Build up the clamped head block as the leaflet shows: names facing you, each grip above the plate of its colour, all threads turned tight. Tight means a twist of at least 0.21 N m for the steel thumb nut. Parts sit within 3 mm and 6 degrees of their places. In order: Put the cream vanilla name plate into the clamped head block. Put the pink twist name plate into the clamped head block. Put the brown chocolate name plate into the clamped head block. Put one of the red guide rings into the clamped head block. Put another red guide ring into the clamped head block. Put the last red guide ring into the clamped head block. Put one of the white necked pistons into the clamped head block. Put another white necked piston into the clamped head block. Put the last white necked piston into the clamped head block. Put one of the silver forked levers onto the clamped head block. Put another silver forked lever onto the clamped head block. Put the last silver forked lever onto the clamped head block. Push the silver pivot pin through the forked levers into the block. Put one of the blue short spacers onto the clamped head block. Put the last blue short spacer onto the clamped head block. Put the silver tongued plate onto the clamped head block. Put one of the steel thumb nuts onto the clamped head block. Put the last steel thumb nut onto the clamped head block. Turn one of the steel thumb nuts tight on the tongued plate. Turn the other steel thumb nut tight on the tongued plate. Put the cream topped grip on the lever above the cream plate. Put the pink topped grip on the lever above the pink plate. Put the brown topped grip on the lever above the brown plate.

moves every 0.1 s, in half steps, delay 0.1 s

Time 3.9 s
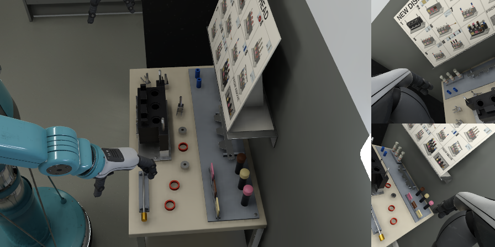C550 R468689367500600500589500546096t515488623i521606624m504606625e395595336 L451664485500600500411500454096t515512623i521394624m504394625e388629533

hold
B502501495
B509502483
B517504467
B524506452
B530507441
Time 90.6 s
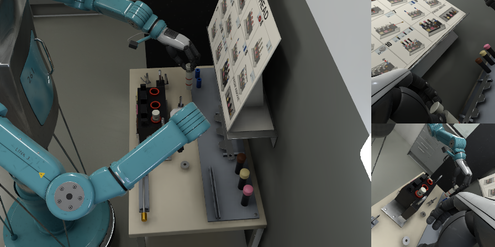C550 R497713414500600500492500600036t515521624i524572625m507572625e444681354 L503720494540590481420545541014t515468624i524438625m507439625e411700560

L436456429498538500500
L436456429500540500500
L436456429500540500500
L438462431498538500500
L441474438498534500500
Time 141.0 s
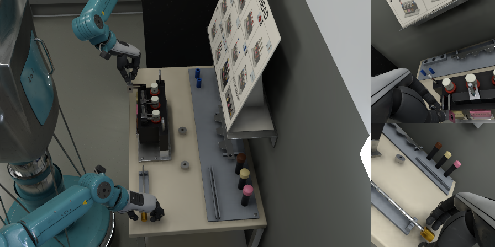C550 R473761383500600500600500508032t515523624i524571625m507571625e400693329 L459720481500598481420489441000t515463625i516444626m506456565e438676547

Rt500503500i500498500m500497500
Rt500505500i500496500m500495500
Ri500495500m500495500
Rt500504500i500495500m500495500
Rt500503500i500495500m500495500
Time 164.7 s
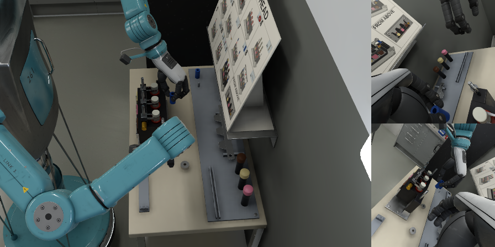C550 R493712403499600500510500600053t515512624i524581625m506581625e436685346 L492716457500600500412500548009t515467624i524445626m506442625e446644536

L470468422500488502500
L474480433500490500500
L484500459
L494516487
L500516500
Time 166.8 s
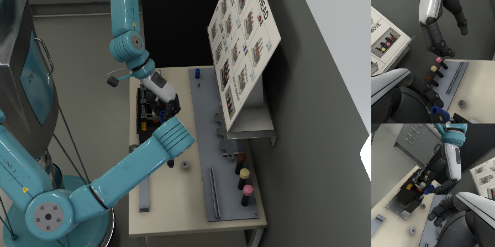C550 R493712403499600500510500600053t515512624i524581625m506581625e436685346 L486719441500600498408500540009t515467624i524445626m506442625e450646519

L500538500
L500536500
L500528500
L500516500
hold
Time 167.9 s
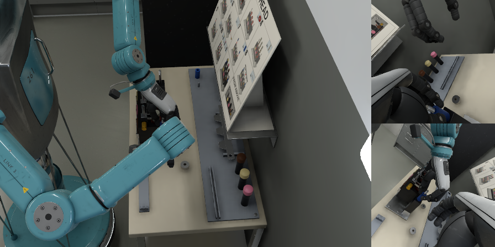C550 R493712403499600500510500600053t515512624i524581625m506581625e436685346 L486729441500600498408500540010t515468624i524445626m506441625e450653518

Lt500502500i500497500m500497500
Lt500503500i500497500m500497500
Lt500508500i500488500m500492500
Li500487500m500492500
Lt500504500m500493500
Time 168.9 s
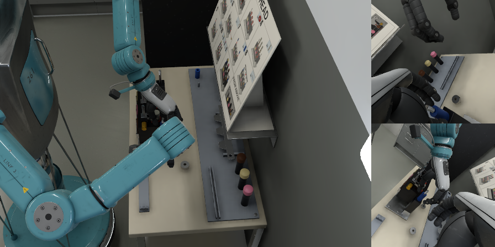C550 R493712403499600500510500600053t515512624i524581625m506581625e436685346 L486729441500600498408500540031t515476624i524430626m506430625e450653518

L506450515e497462518
L514456541500502500500e493466541
L522480568500504500500e488478561
L527512587500506500500e485496570
L531530598500506500500
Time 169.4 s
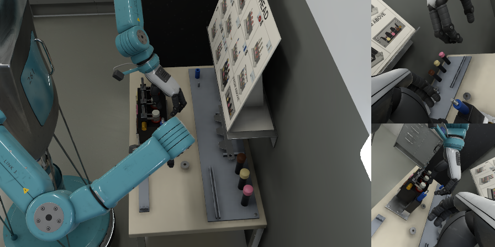C550 R493712403500600500510500600053t515512624i524581625m506581625e436686346 L489720451500600498409501541031t515476624i524430626m506430625e449646526

L532538602502506500500
L533536600502506500500
L533536600e477510555
L531538600500504500500e476506551
L533536600500506500500e477508545
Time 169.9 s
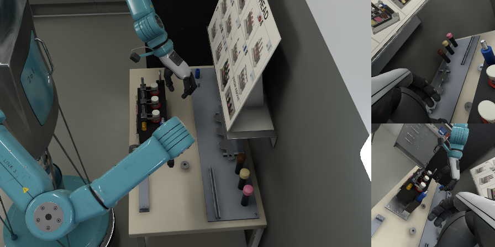C550 R493712403500600500510500600053t515512624i524581625m506581625e436685346 L498730478500600499411500546031t515476624i524430626m506430625e443649545

L532536602502506500500e477516541
L532536602502506500500e478524537
L533536600500506500500e476532535
L533536600500506498500e479538529
L533536600502506498500e478544525
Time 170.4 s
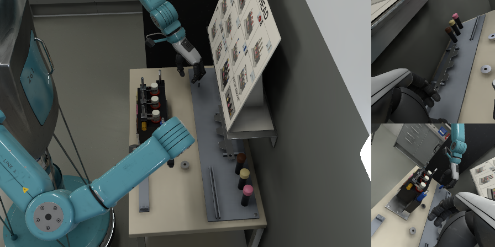C550 R493712403500600500510500600053t515512624i524581625m506581625e436685346 L506740505499600499414500551031t515476624i524430626m506430625e437654555

L532538602502506500500
L530534592502506500500
L523528572
L515516547500504498500
L507506521500502498500
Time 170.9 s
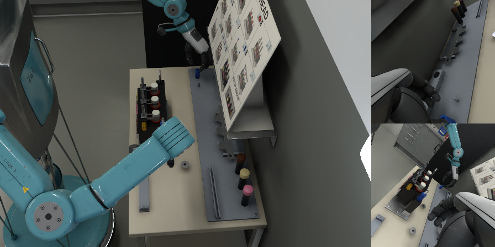C550 R493712404499600500510500600053t515512624i524581625m506581625e436685346 L513748528499600500416499554031t515476624i524430626m506430625e432668559

L501502504
hold
hold
L502514498
L502526498
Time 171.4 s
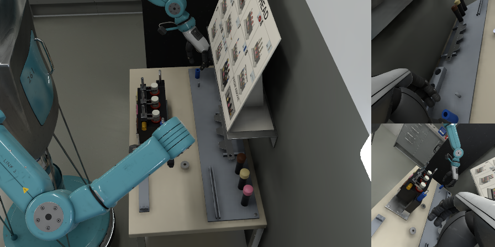C550 R493712403499600500510500600053t515512624i524581625m506581625e436685346 L514749530500600500416500555031t515476624i524430626m506430625e432670559

L500530498
L500528500
L500526500
L500524500
hold
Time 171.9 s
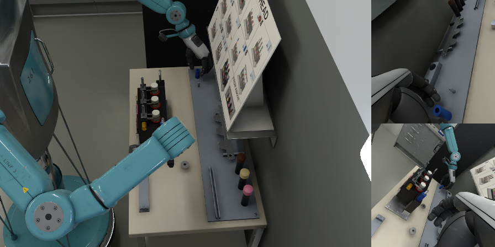C550 R493712403499600500510500600053t515512624i524581625m506581625e436685346 L514756530500600500416500555031t515476624i524430626m506430625e432676556

hold
L500500500
hold
Lt500496500i500504500m500503500
Lt500494500i500507500m500505500
hold
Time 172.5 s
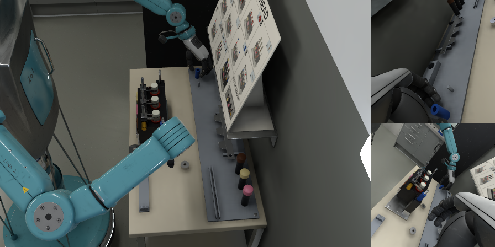C550 R493712403499600500510500600053t515512624i524581625m506581625e436685346 L514758530500600500416500555028t515475624i524432626m506431625e433677555

Lt500495500i500507499m500505500
Lt500496500i500507499m500505500
Lt500496500i500506500m500505500
Lt500496500i500505500m500505500
Lt500495500i500505500m500505500
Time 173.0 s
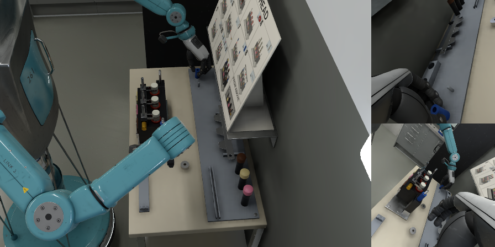C550 R493712403499600500510500600053t515512624i524581625m506581625e436685346 L514757530500600500416500555013t515468625i524442626m506439625e433677555

Lt500499500i500501500m500501500
Lt501495498i499502499m500501499
Lt501491497i499504498m500503498
Lt501489496i498506497m500505497
Lt501490497i499506498
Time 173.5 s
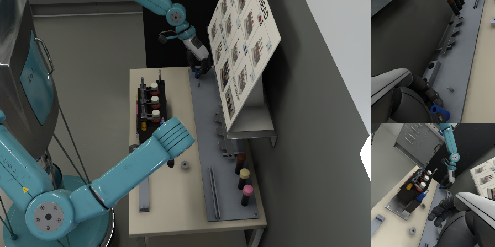C550 R493712403499600500510500600053t515512624i524581625m506581625e436685346 L514758530500600500416500555010t515466624i524443625m506440625e433677555

L500492500t501490497
L500484500
L502476502
L500472500e500472512
L500468500
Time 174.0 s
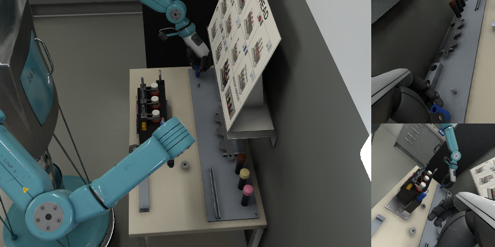C550 R493712403499600500510500600053t515512624i524581625m506581625e436685346 L514754530500600500416500555009t515466624i524444625m507440625e432675556

L500470500
L500482500500502500500
hold
hold
L500500500
L496496497
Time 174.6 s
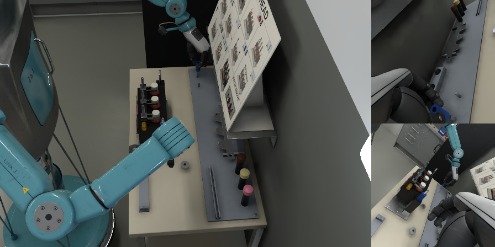C550 R493712403499600500510500600053t515512624i524581625m506581625e436686346 L514749530500600500417500555009t515466624i524444625m507440625e432670558

L486482484500498500500
L474466470500496500500
L461448453500492500500
L449438441498492500500
L441432436498492500500e482434524
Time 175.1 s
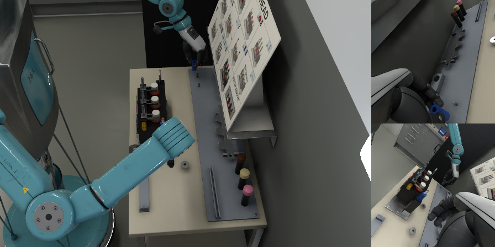C550 R493712403499600500510500600053t515512624i524581625m506581625e436686346 L509742524500600501415500553009t515466624i524444625m507440625e431661562

L441430436498490502500e476456525
L444428434498490502500e481466517
L444430434498490502500e484470514
L444430434498492500500e489472508
L444432434498492502500e496470501
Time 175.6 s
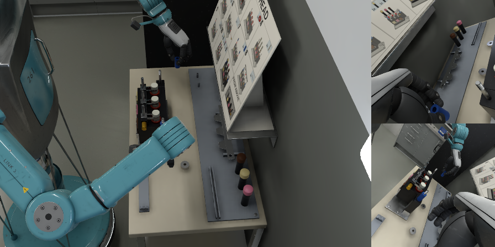C550 R493712403499600500510500600053t515512624i524581625m506581625e436685346 L495725508501600499411501546009t515466624i524444625m507440625e426648568

L445440439498492502500e503476494
L452454444498492502500t503490497e507480491
L471486465e510492489
L490512488
L498518500500500500500
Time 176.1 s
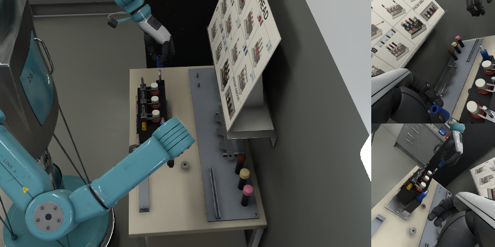C550 R493712403499600500510500600053t515512624i524581625m506581625e436685346 L482710492501600498408502540009t515466624i524444625m507440625e427643566

hold
hold
hold
L502504502498500502500
L503510505
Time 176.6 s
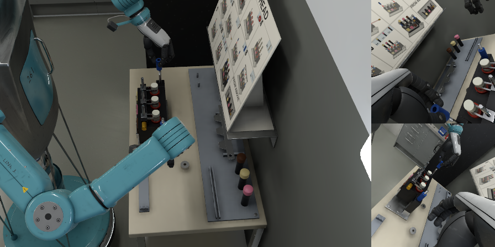C550 R493712403499600500510500600053t515512624i524581625m506581625e436685346 L481713492501600498408502539009t516466624i524444625m507440625e427644566

L504510503
L502508500
L500508500
L500508500
L500506500
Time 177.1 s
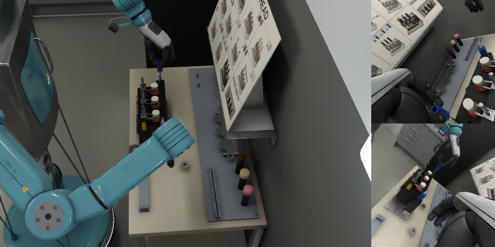C550 R493712403499600500510500600053t515512624i524581625m506581625e436685346 L482715492501600497408502539009t516466624i524444625m507440625e427646566

hold
hold
Lt501490497m499505499
L500502500
L500516500
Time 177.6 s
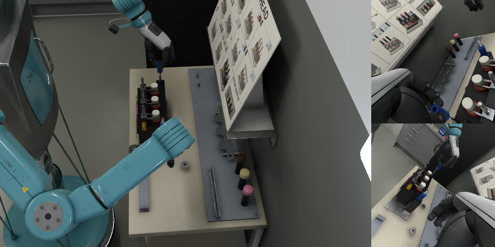C550 R493712403499600500510500600053t515512624i524581625m506581625e436685346 L482716492501600497408502539009t516466624i524444625m506440625e427646566

L500530500
L500538500
L500540500
L500540500
L500536500
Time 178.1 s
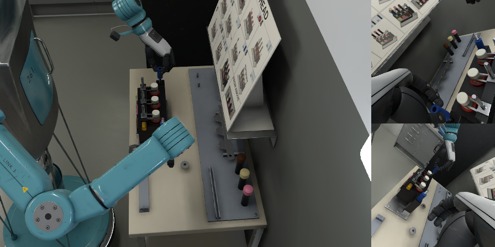C550 R493712403499600500510500600053t515512624i524581625m506581625e436685346 L482723492500600497408502539009t515466624i524444625m506441625e428651566

L500526500
L500516500
L500508500
hold
hold
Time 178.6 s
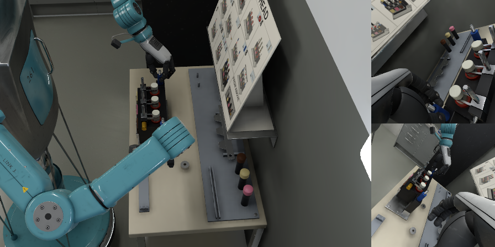C550 R493712403499600500510500600053t515512624i524581625m506581625e436685346 L482729492501600497408502539009t515466624i524444625m506441625e429655565

L500502502500500502500t500495499i499503499m500502499
Lt499500500i500501500m500501500
Lt500501500i500499500m500499500
Lt500501500i500498500m500498500
Lt501502500i500497500m500497500
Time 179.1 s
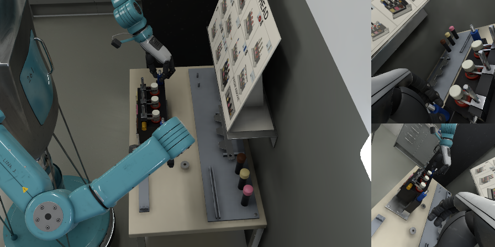C550 R493712403499600500510500600053t515512624i524581625m506581625e436685346 L482729492500600496408501539011t514468624i525443626m506440626e429655565

Lt501503500i500497500m500497500
Lt500509500i500489500m500492500
Li500489500m500492500
Lt500505500i499491500
Lt500502500
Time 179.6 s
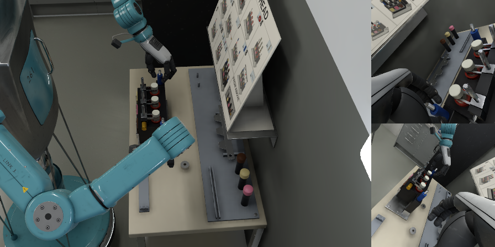C550 R493712403499600500510500600053t515512624i524581625m506581625e436685346 L481730492500600496408501539027t515475624i525433625m506433625e429655565

hold
Lm501500500
L500486500e502486498
L500462500e500470500
L503444509500512500500
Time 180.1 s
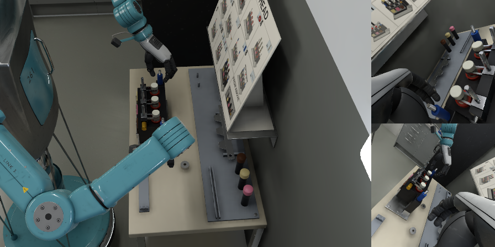C550 R493712404499600500510500600053t515512624i524581625m506581625e436685346 L481727492500600496408501539032t515477624i524430626m507430626e429654565

L506438523502530500500
L511452536502542500500e475444516
Re498502500 L514474541502546500500e480454511
L516488541502546498500e484484512
L516492541502548498500e485522516
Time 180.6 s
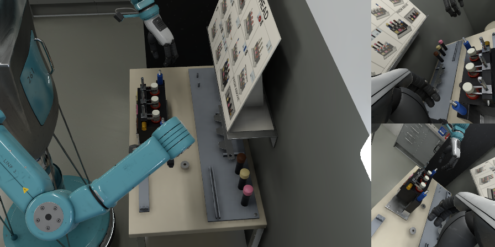C550 R493712403499600500510500600053t515512624i524581625m506581625e436686346 L484716500499600498425501566032t515477624i524430626m507430626e424641568

L514496543500552500500e487552518
L513496547500556500500e492560513
L514494551502562498500e506548499
L514492553502564498500
L511492544500558498500
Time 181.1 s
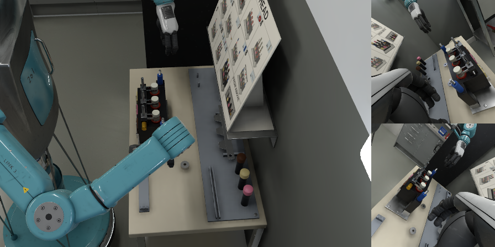C550 R493712404499600500510500600053t515512624i524581625m506581625e436686346 L488714513499600500466500594032t515477624i524430626m507430626e422652572

L509494534500544498500
L505498517502524500500
L503500507502508500500
hold
hold
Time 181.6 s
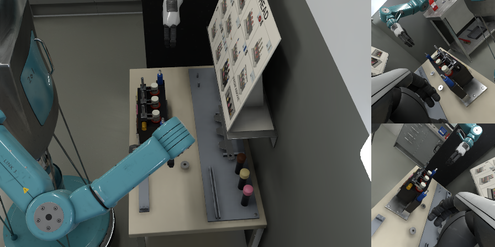C550 R493712403499600500510500600053t515512624i524581625m506581625e436686346 L489713519500600500492500600032t515477624i524430626m507430626e426655568

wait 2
R500498500 L500498500
Re503502496 Le500500502
R500498500e507510495 Le499508504
Re509518495 Le501516506
Re511522496 Le501518508
Re513524496 Le501520508
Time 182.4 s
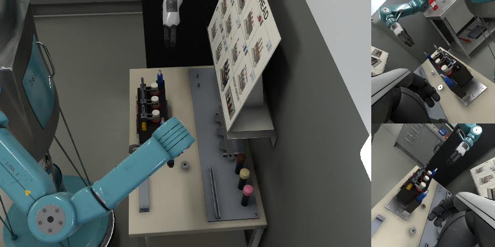C550 R493712403499600500510500600053t515512624i524581625m506581625e437688345 L489713519500600500492500600032t515477624i524430626m507430626e426657569

R500500500e512522498 Le501520506
Re510518500 L500500500e501518504
R500500500e506514499 Le502514502
Re504508499 L500502500
hold
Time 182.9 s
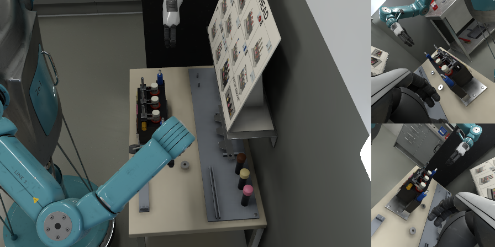C550 R493712403500600500510500600053t515512624i524581625m506581625e440693345 L489713519500600500492500600032t515477624i524430626m507430626e426661571

hold
R511514518500512500500 Lt500501500m500499500
R527528537500526500500 Lt500505500i500495500m500495500
R540542557500538500500
R548550570500548498500
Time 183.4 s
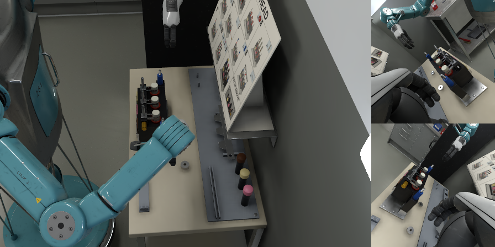C550 R495714406499600500516500599053t515512624i524581625m506581625e441695346 L489713519500600500492500600033t515477624i524429626m507429626e426662571

R551554577500552498500
R553552577500552498500
R555552577500552498500
R555554577500554498500
R553554577500554498500
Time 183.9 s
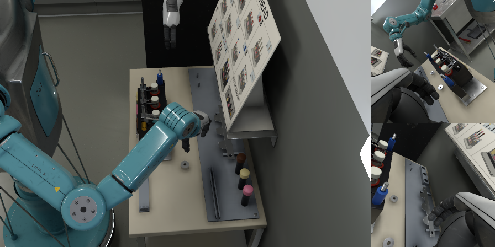C550 R509729427499600500560501580053t515512624i524581625m506581625e447702360 L489713519500600500492500600042t515482624i524425626m507425626e426662571

R553554577500554498500
R555554577500554498500
R554554579498554498500
R552554579498552498500
R551552575501552496500
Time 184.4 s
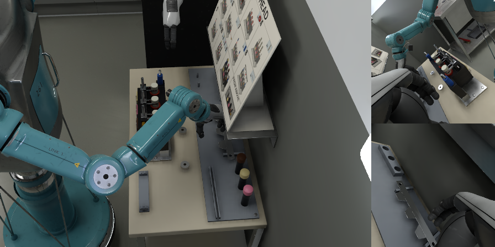C550 R524743447499600500591501541053t515512624i524581625m506581625e452706386 L489713519500600500492500600042t515482624i524425626m507425626e426662571

R543544563501544496500
R531532547498532498500e508456592
R518518525498518498500e506464552
hold
hold
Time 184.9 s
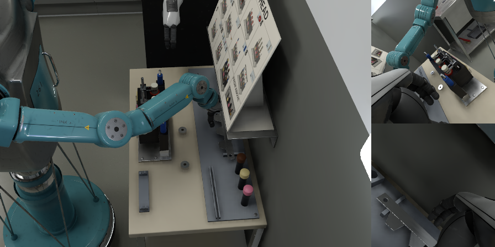C550 R533753462500600499600501509053t515512624i524581625m506581625e454698411 L489713519500600500492500600042t515482624i524425626m507425626e426662571

hold
R500518502 L500500500
R502534502e498496510
R500540500e500494510
R502532498e498494510
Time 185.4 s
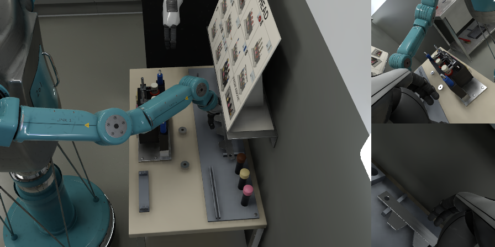C550 R533757462500600499600500508053t515512624i524581625m506581625e454698413 L489713519500600500492500600042t515482624i524425626m507425626e426662571

R500520498e499496508
R500506500
hold
hold
Rt500506500i500495500m500495500
hold
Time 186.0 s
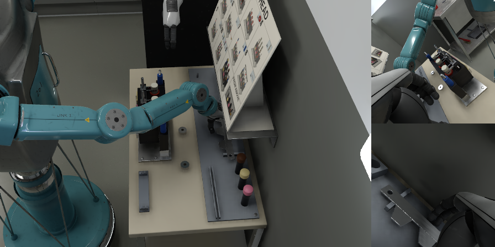C550 R534761462500600500600500508053t515512624i524581625m506581625e454697414 L489713519500600500492500600042t515482624i524425626m507425626e426662571

Rt500506500i500495500m500495500
Rt500504500i500495500m500495500
Rt500504500i500495500m500495500
Rt500499500i499500500m501500500
Rt501507499i499498500m500498499
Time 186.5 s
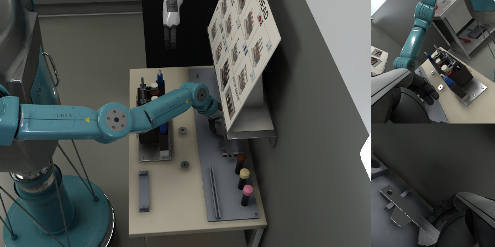C550 R534761462500600500600500508041t515518624i524574625m506574625e454697414 L489713519500600500492500600042t515482624i524425626m507425626e426662571

Rt501515497i499495499m500495498
Rt502520496i499491499m499492498
Ri499491498
Rt501519496i499489498m499490498
hold
R500496500
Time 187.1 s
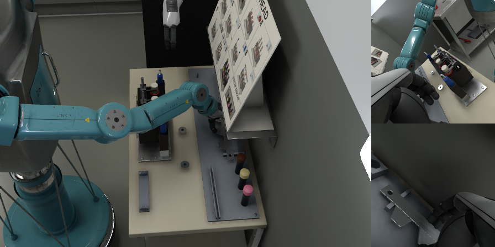C550 R534761462500600500600500508035t515523624i523573625m506573625e454697414 L489713519500600500492500600042t515482624i524425626m507425626e426662571

R498492500t502517496i499491498m500491498
R500482500e511490483
R502472500t502518496e515480480
R500466498t502519495e513478480
R500464500e513480482
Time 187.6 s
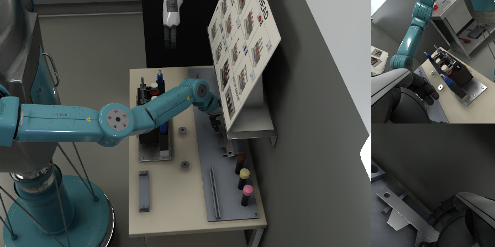C550 R534757462500600499600500508031t515524624i523570625m506570625e456695411 L489713519500600500492500600042t515482624i524425626m507425626e426662571

R500474500e510484487
R500488500e505490493
hold
hold
hold
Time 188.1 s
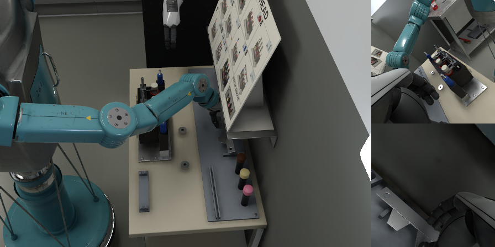C550 R534752462500600499600500508031t515524624i523570625m506570625e458692409 L489713519500600500492500600042t515482624i524425626m507425626e426662571

R485488504502500502500
R469476503
R453462505501502504500
R443454505501502508500
R438450506501500508500
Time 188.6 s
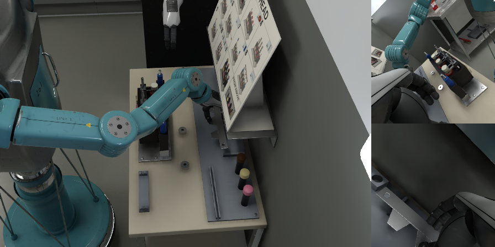C550 R526747463498600501600502507031t515524624i523570625m506570625e459693402 L489713519500600500492500600042t515482624i524425626m507425626e426662571

R436450506501500508500
R436450506501500508500
R436450506499500508500e507484483
R436452508499500508500e506482487
R436452508501500508500
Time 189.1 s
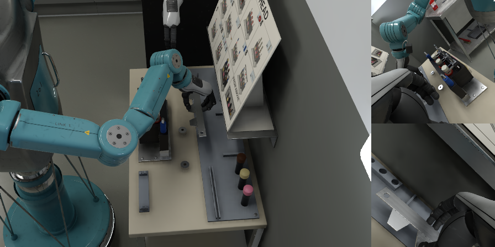C550 R509733464492600501599508507031t515524624i523570625m506570625e460691394 L489713519500600500492500600042t515482624i524425626m507425626e426662571

R436450506501500508500
R436450506501502508500
R438450506501502508500e508478503
R438452508501500508500e512460500
R440458507499500508500e512450498
